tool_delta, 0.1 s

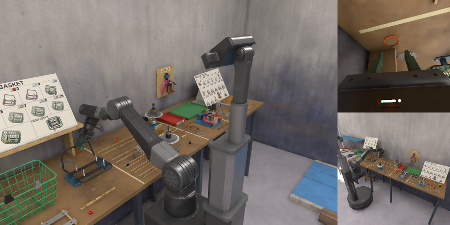R -553 764 1334, -43 83 -36, 64 0 -77, 52. Base. Camera 812, 0 38 93, 100 1 0

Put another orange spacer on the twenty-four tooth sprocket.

R499498503501500500500 B500500500
